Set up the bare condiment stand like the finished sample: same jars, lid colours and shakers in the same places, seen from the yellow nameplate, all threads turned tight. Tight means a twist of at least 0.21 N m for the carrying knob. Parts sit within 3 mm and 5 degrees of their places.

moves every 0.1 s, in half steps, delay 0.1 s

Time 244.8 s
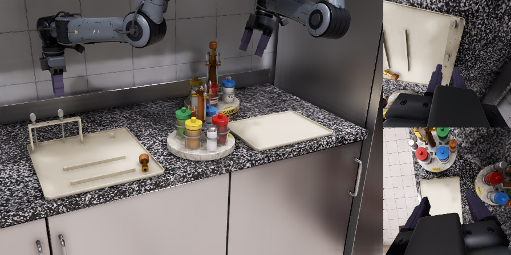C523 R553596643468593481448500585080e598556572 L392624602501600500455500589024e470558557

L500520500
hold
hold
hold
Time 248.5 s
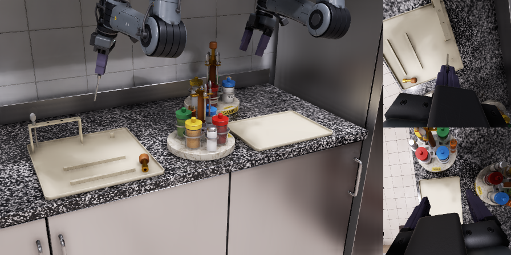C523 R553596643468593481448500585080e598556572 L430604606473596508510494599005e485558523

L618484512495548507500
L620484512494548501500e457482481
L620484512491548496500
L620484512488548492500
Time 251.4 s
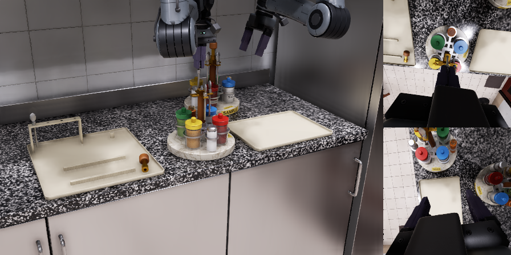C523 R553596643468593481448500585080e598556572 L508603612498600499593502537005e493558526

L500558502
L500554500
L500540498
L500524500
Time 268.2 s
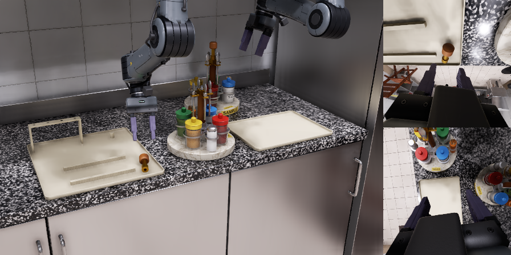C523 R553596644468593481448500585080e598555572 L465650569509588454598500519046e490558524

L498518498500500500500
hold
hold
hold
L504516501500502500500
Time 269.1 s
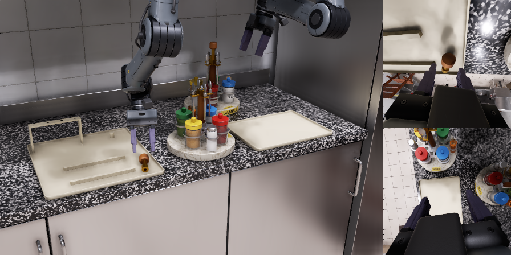C523 R553596643468593481448500585080e598555572 L465660569508587452599500516046e482558528

L500532500
L498518500
L500506500
hold
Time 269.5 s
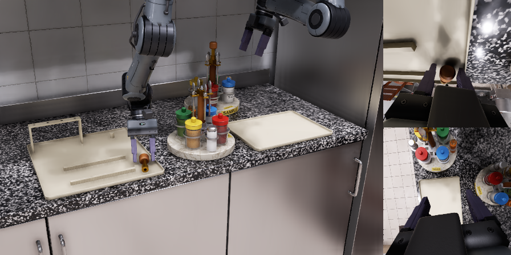C523 R553596643468593481448500585080e598555572 L464667569508588452599500516046e479559532

L502500500500500500477
hold
hold
hold
hold
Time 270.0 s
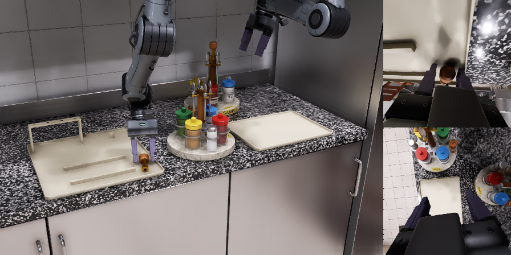C523 R553596643468593481448500585080e598555572 L465668569508588452599500516038e479559532

hold
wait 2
L500482500500500500490
L502460502
L512434506506502501500
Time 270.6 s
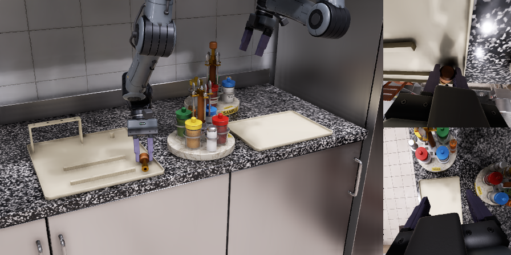C523 R553596644468593481448500585080e598555572 L465666569508588452599500516031e480559531

L521414510516506500500
L543410517533510499500
L561414527547514500500
L571412531553516500500e502446389
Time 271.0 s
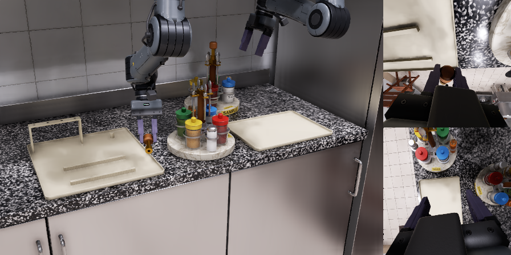C523 R553596644468593481448500585080e598555572 L470649571506594465599498512031e490555517

L571410533555518500500e450436388
L571414535555518498500e404428401
L573418535552516496500e377424427
L573414535554516496500e387428452
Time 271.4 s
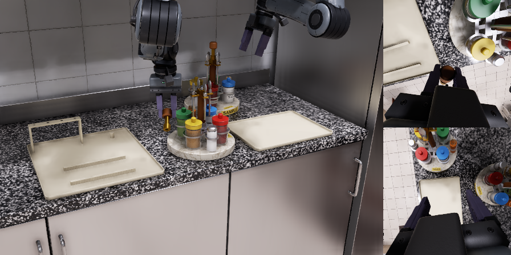C523 R553597643468593481448500585080e598556572 L485629579503600505600497498031e481542493

L574408539557516497500e432440462
L568402548559518497500
L557400561558518495500
L545406574557518491500
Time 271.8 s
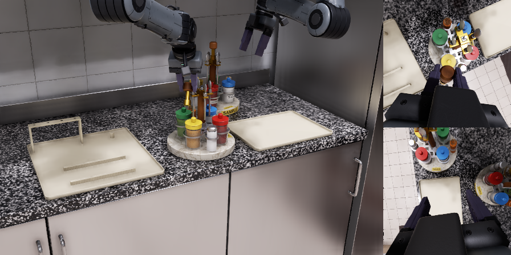C523 R553596643468593481448500585080e598555572 L501609588509589544599498484031e465529485

L539416581557518487500
L528456572544514488500
L520508551531510491500
L512536528520506496500
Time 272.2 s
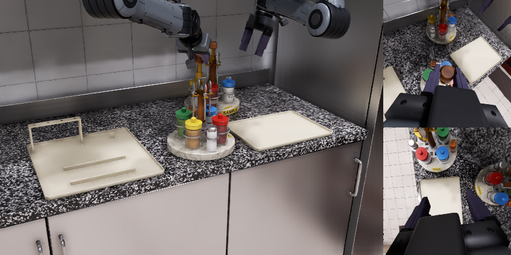C523 R553596643468593481448500585080e598555572 L509592604522564573596500472031e461529486

L504540509
L500528500
hold
hold
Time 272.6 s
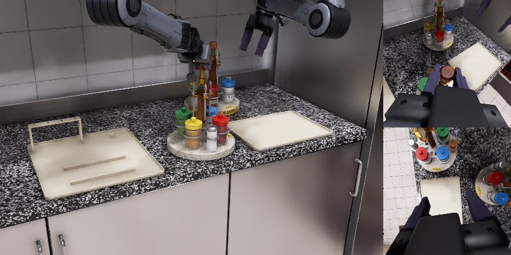C523 R553596643468593481448500585080e598555572 L511599608525557578595500469031e462533489

hold
L498504500498502500500
L498508502496502501500
L498510502
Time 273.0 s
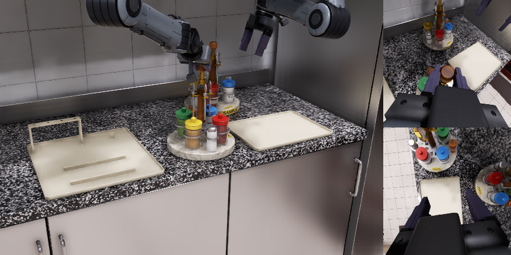C523 R553596643468593481448500585080e598555572 L511600608526558577595500468031e462533490

L502510500
L502510500
L500512500
L500500500
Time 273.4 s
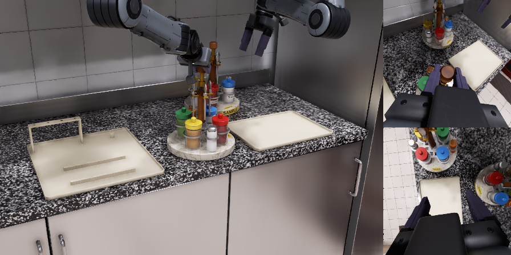C523 R553596643468593481448500585080e598555572 L511602608526559577595500468031e462534490

hold
hold
hold
hold
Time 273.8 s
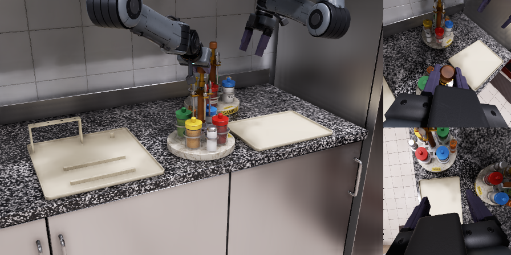C523 R553596643468593481448500585080e598555572 L511602608526559577595500468031e462534490

hold
L500500500
L500504500
L500510500500498500500
L500510500
L500506500
L500500502
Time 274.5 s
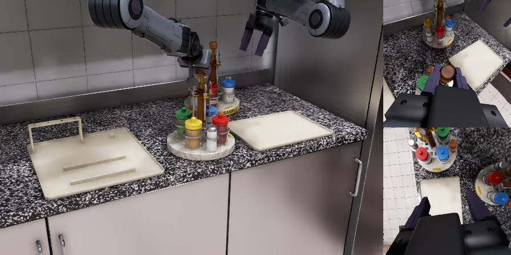C523 R553596643468593481448500585080e598555572 L511603608525559577595500469031e463534490

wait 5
L500500502500500500515
hold
hold
hold
hold
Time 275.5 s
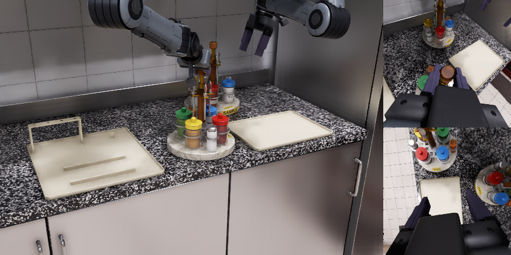C523 R553596643468593481448500585080e598555572 L511603608525559577595500469039e463534490

hold
L500500498498500500500
L500502500492498500500
L500504500481494498500
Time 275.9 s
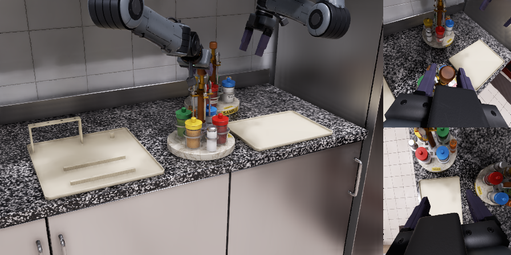C523 R553596643468593481448500585080e598555572 L511603608525560576595500469046e463534490

L500506502467490497500
L500506500454486498500
L500506500448482497500
L502508498442480497500
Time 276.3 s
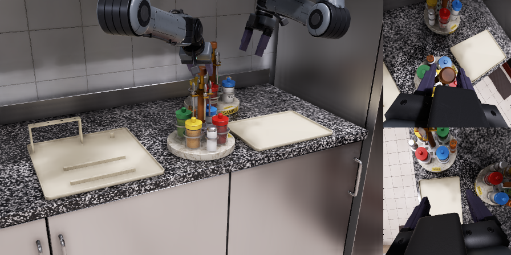C523 R553596643468593481448500585080e598555572 L511605608520578559597491480046e467538493

L500510498441478501500
L499510496442478507500
L500510492445480512500
L498510492453482517500
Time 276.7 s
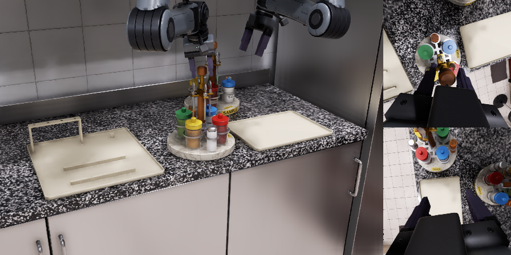C523 R553596643468593481448500585080e598555572 L511607607511597522599488501046e479549505

L495506495467486516500
L499504496477492509479e508516543
L499504496489496505500
L500502500
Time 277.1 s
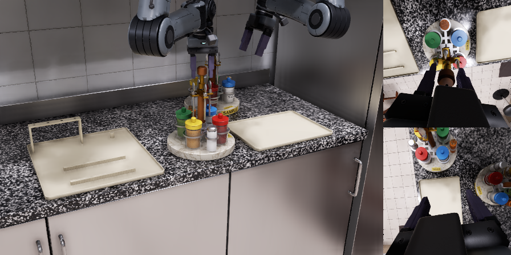C523 R553596643468593481448500585080e598555572 L511608606501600500599499512046e478556521

hold
hold
hold
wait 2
L502500500500542500490
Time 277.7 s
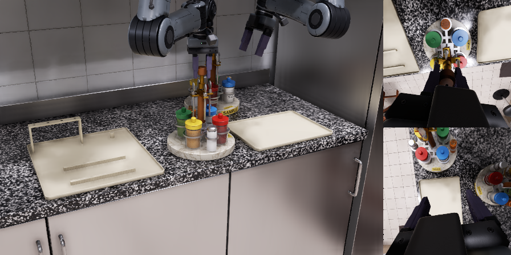C523 R553596643468593481448500585080e598555572 L510608606500600500599500512031e478556522

L502500500500584500500
L502500500498596500500
L500500500498598500500
L500500500500598500500
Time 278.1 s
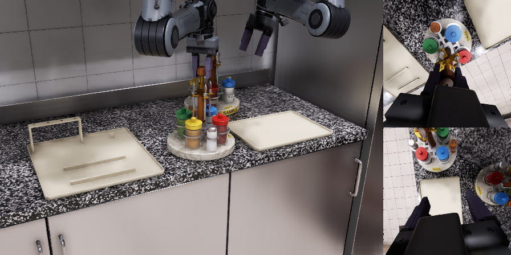C523 R553596643468593481448500585080e598555572 L510608606500600500593500462031e482556521

L500500500500592500500
L498500500500568500500
L498500502500544500500
L498500502500534500500
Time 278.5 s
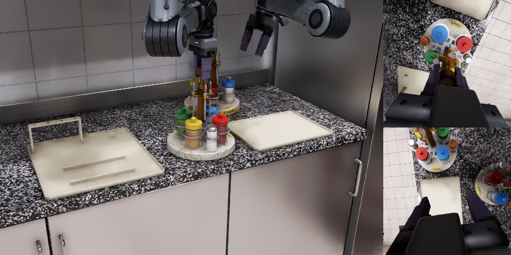C523 R553596643468593481448500585080e598555572 L511608606500600500550500414031e487556520

L498500502500532500500
L498500502500532500500
L498500502500536500500
L498500502500558500500
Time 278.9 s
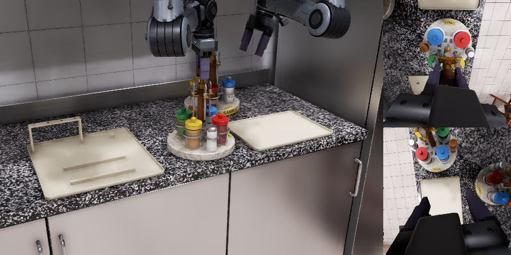C523 R553597643468593481448500585080e598555572 L511608606500600500526500403031e489556520

L498500502500584500500
L498500502500596500500
L499500504500592500500e539500510
L499500504500570500500
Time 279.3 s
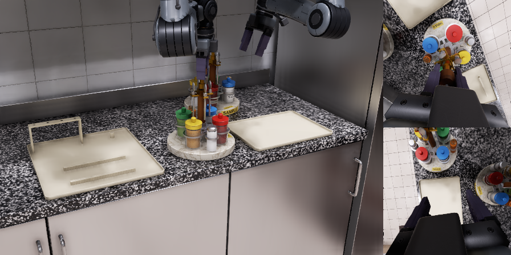C523 R553597643468593481448500585080e598555572 L511608606500600500468500405031e494556520

L499500504500544500500
L499500504500534500500
L499500504500532500500
L499500506500530500500
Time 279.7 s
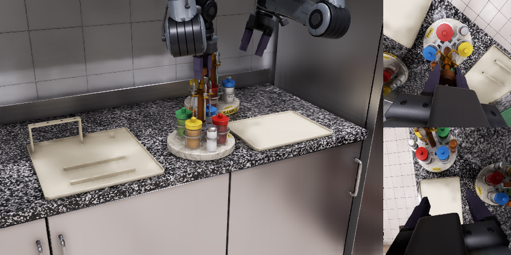C523 R553597643468593481448500585080e598555572 L511608605500600500432500427031e499556521

L499500506500530500500
L499500506500532500500
L499500506500532500500
L499500506500532500500
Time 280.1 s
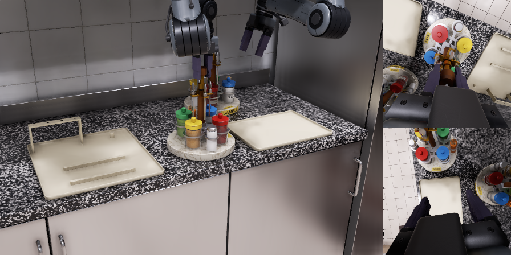C523 R553597643468593481448500585080e598555572 L510608605500600500416500446031e501556522

L499500506500532500500
L499500506500530500500
L499500506500536500500
L499500506500560500500
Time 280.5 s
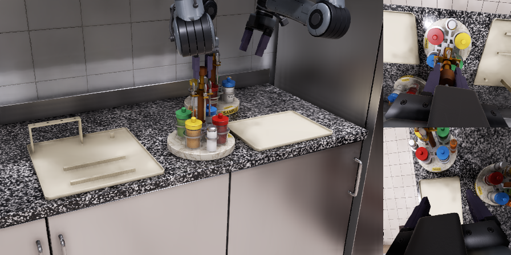C523 R553597643468593481448500585080e598555572 L510608605500600500405500468031e504556523

L501500506500584500500
L501500506500594500500
L502500508500590500500e510500510
L502500508500556500500e497502503
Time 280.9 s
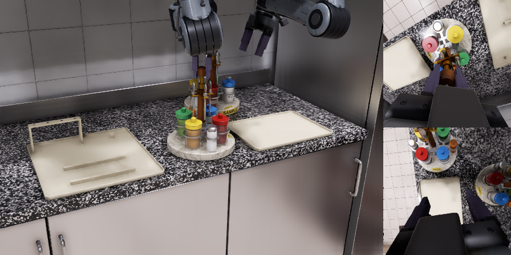C523 R553597643468593481448500585080e598555572 L510608605500600499406500534031e509555525

Le497502503
hold
hold
L500500502500500500500
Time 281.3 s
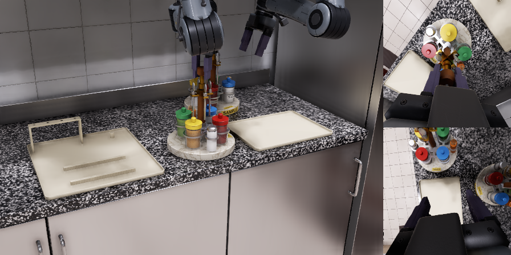C523 R553597643468593481448500585080e598555572 L510608605500600499413500549031e508555525

hold
hold
hold
L500500500500500500500
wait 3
L500500500500500500510
hold
hold
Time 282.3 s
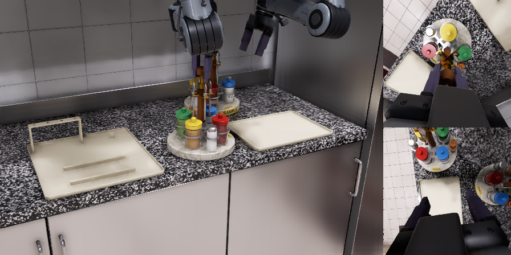C523 R553596643468593481448500585080e598555572 L510608605500600500413500550031e508555525

hold
hold
hold
L500500502500488500500
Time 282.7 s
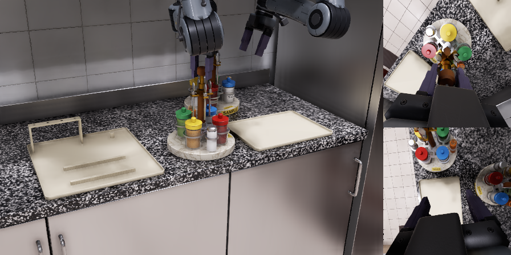C523 R553596643468593481448500585080e598555572 L510608605500600499413500550041e508555525

L501500504500444500500
L503500505500404500500
L500500502500390500500
L500500500500388500500
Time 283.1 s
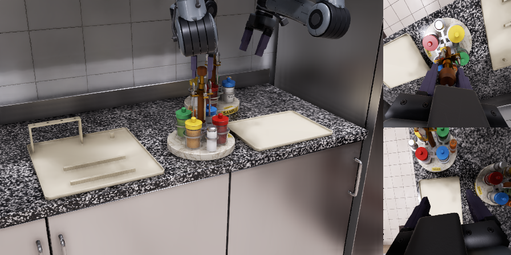C523 R553596643468593481448500585080e598555572 L510608606500600499400500501041e505556524

L500500500500388502500
L500500500500390502500
L500500500502390500500
L500500500502388500500
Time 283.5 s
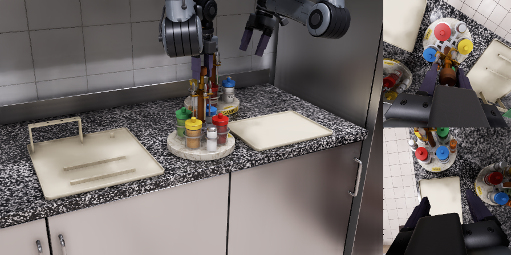C523 R553596644468593481448500585080e598555572 L510608606500600499434499425041e497556521

L500500500500388500500
L500500500500388500500
L500500500500388500500
L500500500500388500500
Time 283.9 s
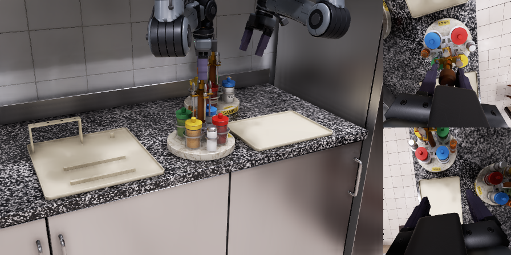C523 R553596643468593481448500585080e598555572 L510608606500600500515500401041e489556520

L500500500500388500500
L500500500500388500500
L500500502500390500500
L500500500500390500500
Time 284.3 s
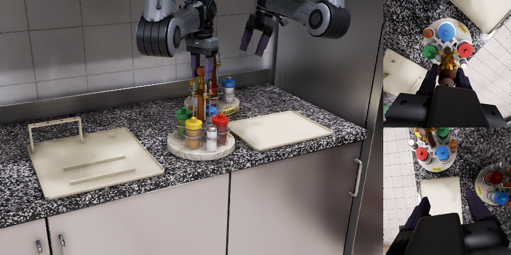C523 R553596643468593481448500585080e598555572 L510608606500600500585500447041e482556520

L500500500500388500500
L500500500500388500500
L500500500500388500500
L500500500500388500500
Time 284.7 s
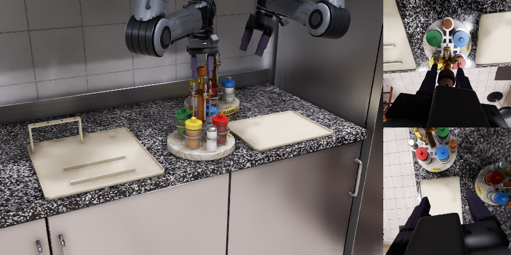C523 R553596643468593481448500585080e598555572 L510608606500600500595500531041e476556523

L500500500500390500500
L502500500500388500500
L500500500500388500500
L500500500500388500500
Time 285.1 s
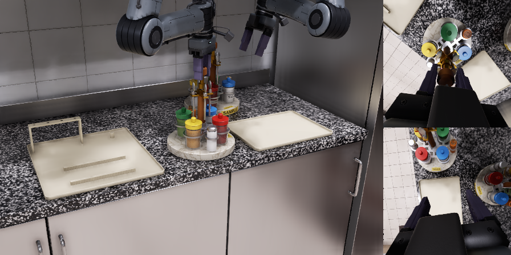C523 R553596643468593481448500585080e598555572 L510608606500600500538500592041e470556526

L500500500500388500500
L500500500500390500500
L500500500498390500500
L500500500498400500484
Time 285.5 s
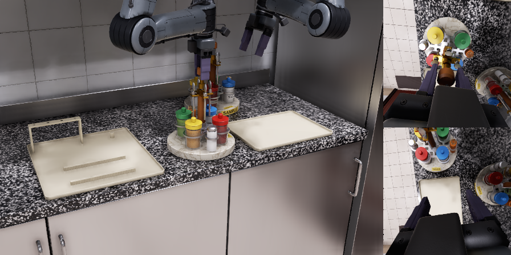C523 R553596643468593481448500585080e598555572 L510608606500600500455500589041e466556531

L500500500500440500500
hold
L502500500500498500500
L500500502
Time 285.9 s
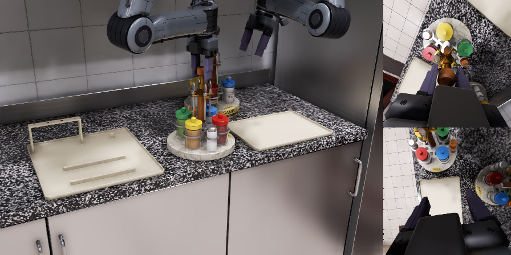C523 R553596643468593481448500585080e598555572 L510608606500600499425501566033e464556534

hold
hold
hold
L500500502500546500490
L500500502500590500500
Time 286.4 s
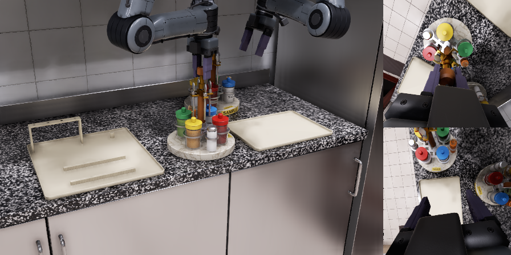C523 R553596643468593481448500585080e598555572 L510608606500600499429501570031e464556534

L498500502500604500500
L498500502500604500500
L498500502500606500500
L499500504500606500500
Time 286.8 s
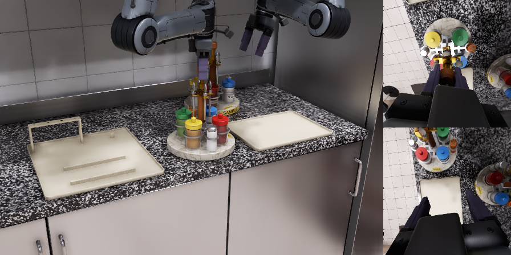C523 R553597643468593481448500585080e598555572 L510608606500600499500501600031e467556530

L499500504500604500500
L499500504500604498500
L499500504500604498500
L499500504500604500500
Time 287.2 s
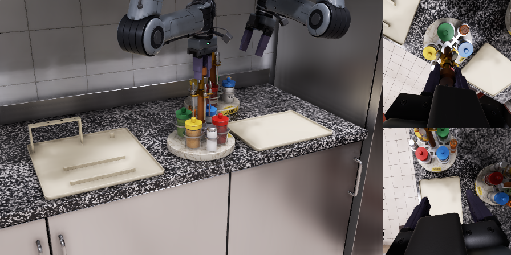C523 R553597643468593481448500585080e598555572 L510608606500600499572501569031e471556525

L501500504500606500500
L501500504500604500500
L501500506500606498500
L501500506500606498500
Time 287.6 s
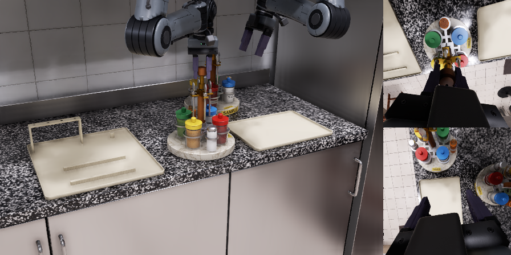C523 R553597643468593481448500585080e598555572 L510608605500600500600500496031e476556522

L501500506500604500500
L501500506500604498500
L503500505500606498500
L503500503500606498500
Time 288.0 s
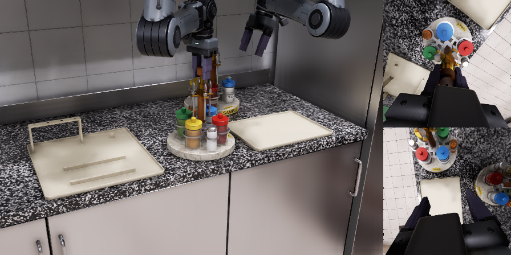C523 R553597643468593481448500585080e598555572 L510608606499600500566500425031e482556520

L503500503500604498500
L503500503500604498500
L503500503500606498500
L503500503498606498500
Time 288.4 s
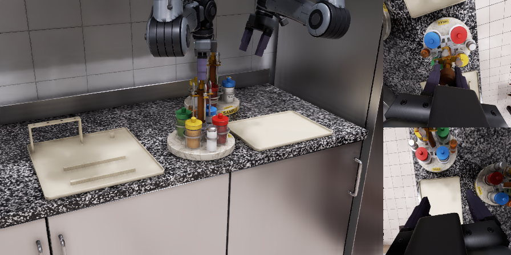C523 R553597643468593481448500585080e598555572 L510608606500600500491500400031e488556520

L503500503498604500500
L502500502498604500500
L502500502498606500500
L502500502498604500500
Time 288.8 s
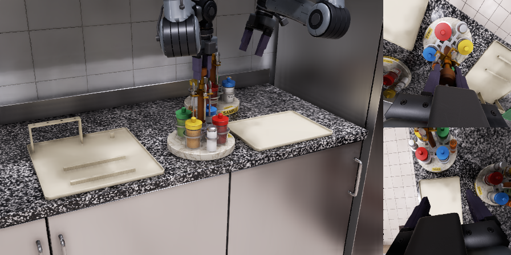C523 R553596643468593481448500585080e598555572 L510609606500600500422500438031e495556521

L502500502498604500500
L502500502498606500500
L502500502498606500500
L500500502498598500500
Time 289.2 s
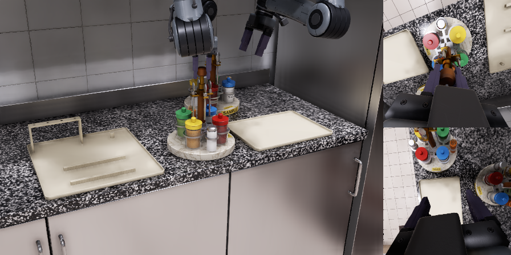C523 R553596643468593481448500585080e598555572 L510609606500600500401500514031e503556523

L500500502500560500500
L500500502500520500500
hold
hold
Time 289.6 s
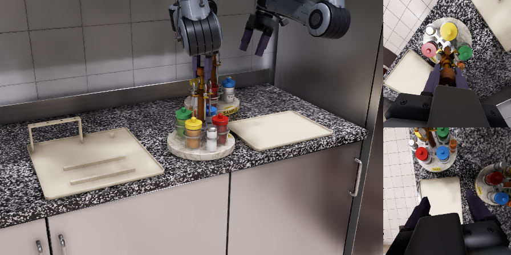C523 R553596643468593481448500585080e598555572 L510609606500600500413500549031e507556525

L500500502500498500510
hold
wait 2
L500500500498492500500
L500500498500452500500
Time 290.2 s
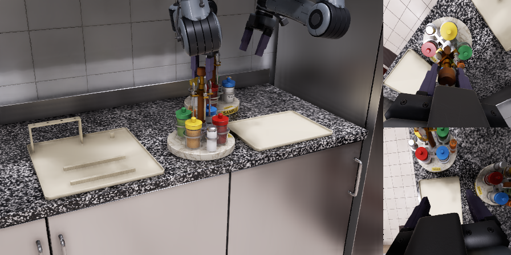C523 R553596643468593481448500585080e598555572 L510609606500600500412500548041e508556525

L500500500500410500500
L498500498500394500500
L500500502500392500500
L500500500500390500500
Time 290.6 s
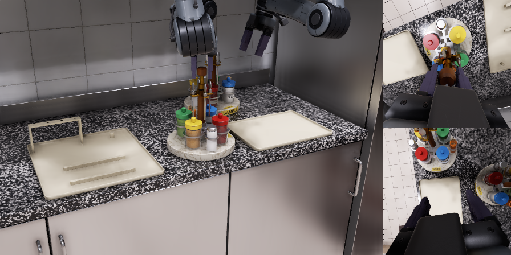C523 R553596644468593481448500585080e598555572 L510609606500600500400500494041e503556523

L500500500500390502500
L500500500500392502500
L500500500500392500500
L500500500500390500500
